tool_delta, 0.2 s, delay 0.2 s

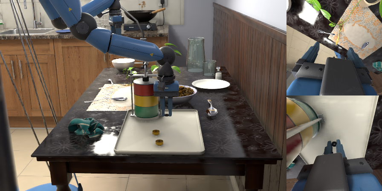R 78 474 1304, 1 100 0, 100 -1 -8, 17. L -155 264 1922, 0 100 0, 32 0 -95, 94. Base. Camera 525, -1 29 96, 100 3 0

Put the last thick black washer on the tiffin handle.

R507504409500500500483 L500500500 B500500500
